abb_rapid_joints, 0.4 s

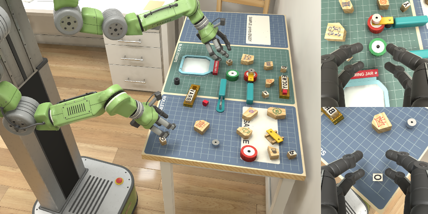R joints -17 -25 37 96 45 -86 85, 479 13 83, 44 48 -76, 74 -68 0, 36, tips 18 -26 146, 18 26 147, -18 27 147, -18 -26 147. L joints 35 -10 67 43 46 -81 76, 594 453 114, 62 0 -79, 1 -100 0, 37, tips 18 26 147, 18 -27 147, -18 -27 147, -18 27 146. Torso joints 758. Base. Camera 776 -738 916, -28 68 -68, 94 33 -6
T_ROB_R: MoveAbsJ [-17.4,-25.1,37.5,95.6,45.0,-86.0,84.9], vmax, fine, tool0;
T_ROB_R: g_MoveTo 36.5;
T_ROB_R: Set_thumb [18.4,-26.2,146.4];
T_ROB_R: Set_index [18.4,26.2,146.6];
T_ROB_R: Set_middle [-18.4,26.7,146.9];
T_ROB_R: Set_ring [-18.4,-26.4,146.7];
T_ROB_L: MoveAbsJ [35.5,-9.9,66.6,43.1,45.7,-81.1,76.0], vmax, fine, tool0;
T_ROB_L: g_MoveTo 37.0;
T_ROB_L: Set_thumb [18.4,26.2,146.6];
T_ROB_L: Set_index [18.4,-26.9,146.6];
T_ROB_L: Set_middle [-18.4,-26.6,146.7];
T_ROB_L: Set_ring [-18.4,26.8,146.4];
Set_torso [757.7];
Set_base [0.0,0.0,0.0];

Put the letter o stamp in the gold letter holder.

T_ROB_R: MoveAbsJ [-16.2,-26.1,36.3,95.9,44.1,-83.6,83.7], vmax, fine, tool0;
T_ROB_R: g_MoveTo 36.9;
T_ROB_R: Set_thumb [18.4,-25.7,146.4];
T_ROB_R: Set_index [18.4,26.1,146.7];
T_ROB_R: Set_middle [-18.4,27.0,146.7];
T_ROB_R: Set_ring [-18.4,-26.8,146.5];
T_ROB_L: MoveAbsJ [35.4,-9.9,66.6,43.1,45.6,-81.1,76.0], vmax, fine, tool0;
T_ROB_L: Set_thumb [18.4,26.8,146.6];
T_ROB_L: Set_index [18.4,-27.4,146.5];
T_ROB_L: Set_middle [-18.4,-26.7,146.6];
T_ROB_L: Set_ring [-18.4,27.5,146.6];
